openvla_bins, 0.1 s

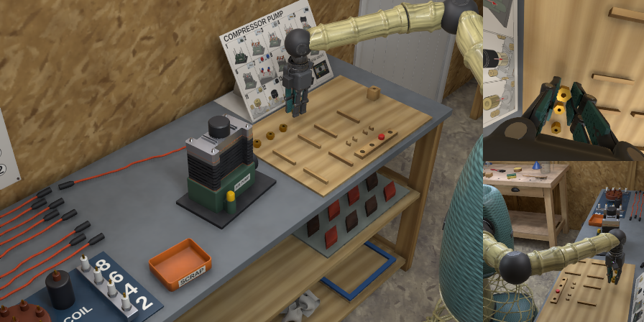R 175 -171 2044, 2 79 62, 60 49 -64, 22. Camera 1197, -1 -79 -62

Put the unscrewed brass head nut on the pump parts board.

129 132 132 128 128 128 0
